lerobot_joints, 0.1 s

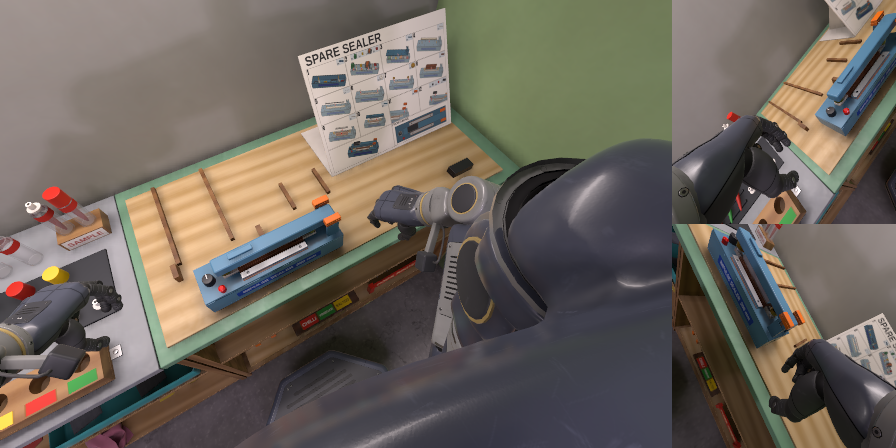R joints 30 -15 13 130 36 -93 -65, 305 -287 114, 8 -13 -99, 87 48 1, 25, tips 15 19 124, 15 75 125, 7 43 74, -10 40 66, -22 39 60. L joints 92 68 -101 132 54 -62 21, 362 224 186, 0 -1 -100, -93 38 0, 38, tips 15 -21 124, 24 -74 125, 6 -73 125, -10 -40 66, -21 -39 59. Torso joints 617. Base. Head -30 60. Camera 89 -32 681, 43 -25 -87, -50 -87 0
{"right_j1.pos": 30.1, "right_j2.pos": -15.0, "right_j3.pos": 13.3, "right_j4.pos": 130.4, "right_j5.pos": 36.0, "right_j6.pos": -93.1, "right_j7.pos": -64.8, "right_grip.pos": 26, "right_thumb_x.pos": 15.0, "right_thumb_y.pos": 18.8, "right_thumb_z.pos": 124.2, "right_index_x.pos": 15.1, "right_index_y.pos": 74.6, "right_index_z.pos": 125.4, "right_middle_x.pos": 6.6, "right_middle_y.pos": 43.3, "right_middle_z.pos": 73.7, "right_ring_x.pos": -9.8, "right_ring_y.pos": 39.9, "right_ring_z.pos": 65.8, "right_little_x.pos": -21.6, "right_little_y.pos": 38.8, "right_little_z.pos": 59.9, "left_j1.pos": 92.3, "left_j2.pos": 68.4, "left_j3.pos": -101.0, "left_j4.pos": 132.4, "left_j5.pos": 54.3, "left_j6.pos": -61.6, "left_j7.pos": 21.2, "left_grip.pos": 39, "left_thumb_x.pos": 15.3, "left_thumb_y.pos": -20.6, "left_thumb_z.pos": 124.1, "left_index_x.pos": 24.1, "left_index_y.pos": -73.7, "left_index_z.pos": 125.5, "left_middle_x.pos": 6.0, "left_middle_y.pos": -73.4, "left_middle_z.pos": 125.2, "left_ring_x.pos": -9.7, "left_ring_y.pos": -39.9, "left_ring_z.pos": 66.2, "left_little_x.pos": -21.4, "left_little_y.pos": -39.1, "left_little_z.pos": 59.4, "t1.pos": 616.9, "forward.pos": 0.0, "left.pos": 0.0, "turn_left.pos": 0.0, "pan.pos": -30.0, "tilt.pos": 59.9}

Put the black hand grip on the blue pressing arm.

{"right_j1.pos": 33.8, "right_j2.pos": -5.9, "right_j3.pos": 19.9, "right_j4.pos": 124.0, "right_j5.pos": 37.3, "right_j6.pos": -99.5, "right_j7.pos": -66.4, "right_grip.pos": 26, "right_thumb_x.pos": 15.3, "right_thumb_y.pos": 18.5, "right_thumb_z.pos": 124.2, "right_index_x.pos": 14.8, "right_index_y.pos": 75.1, "right_index_z.pos": 125.4, "right_middle_x.pos": 6.6, "right_middle_y.pos": 43.3, "right_middle_z.pos": 73.2, "right_ring_x.pos": -9.8, "right_ring_y.pos": 39.8, "right_ring_z.pos": 65.7, "right_little_x.pos": -21.4, "right_little_y.pos": 38.8, "right_little_z.pos": 60.0, "left_j1.pos": 92.2, "left_j2.pos": 68.4, "left_j3.pos": -101.0, "left_j4.pos": 132.4, "left_j5.pos": 54.3, "left_j6.pos": -61.7, "left_j7.pos": 21.2, "left_grip.pos": 39, "left_thumb_x.pos": 15.4, "left_thumb_y.pos": -20.4, "left_thumb_z.pos": 124.1, "left_index_x.pos": 24.1, "left_index_y.pos": -73.7, "left_index_z.pos": 125.5, "left_middle_x.pos": 6.0, "left_middle_y.pos": -73.0, "left_middle_z.pos": 125.2, "left_ring_x.pos": -9.8, "left_ring_y.pos": -40.0, "left_ring_z.pos": 65.5, "left_little_x.pos": -21.5, "left_little_y.pos": -39.3, "left_little_z.pos": 58.9, "t1.pos": 616.9, "forward.pos": -0.1, "left.pos": -0.1, "turn_left.pos": 0.0, "pan.pos": -30.0, "tilt.pos": 59.9}
